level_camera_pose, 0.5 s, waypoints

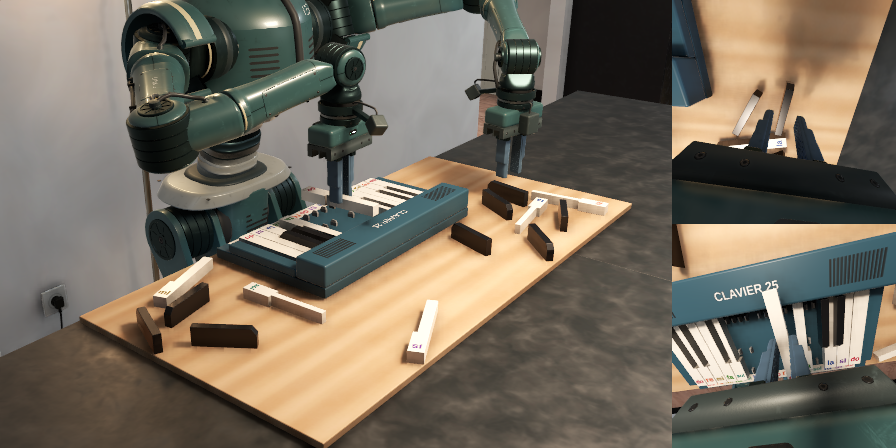R 5 480 1242, 0 100 0, -60 0 -80, 15. L 319 512 1447, -1 100 1, 76 0 65, 30. Base. Camera 587, 0 40 92, 100 1 0
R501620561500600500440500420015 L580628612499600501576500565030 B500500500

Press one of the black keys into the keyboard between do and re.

R502622574499600500437500423000 L580630612500600501577500564030
